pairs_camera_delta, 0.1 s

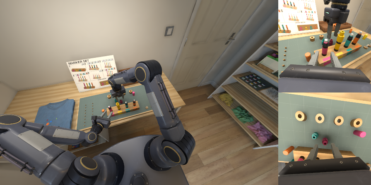R -166 51 805, 0 61 79, 88 -37 29, 44. L -238 158 715, 20 -47 86, 98 17 -13, 40. Base. Camera 758, 0 -61 -79

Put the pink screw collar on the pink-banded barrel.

R: position x=+0 y=+2 z=+3 rotation rx=+0.0 ry=-0.1 rz=+0.2 | L: position x=+0 y=+0 z=+0 | base forward=+0 left=+0 turn_left=+0.0
